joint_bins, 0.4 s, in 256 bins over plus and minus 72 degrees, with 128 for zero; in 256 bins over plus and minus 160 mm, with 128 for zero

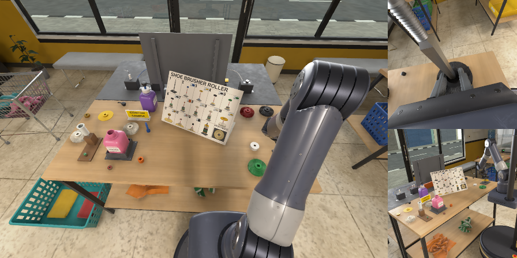R joints 20 44 100 101 -43 129, 457 -301 109, 8 -73 -67, -99 -11 0, 30. Torso joints 511. Base. Head 2 50. Camera 19 156 733, 65 3 -76, 4 -100 0

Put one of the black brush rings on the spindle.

128 133 128 123 129 135 50 128 128 128 128 128 128
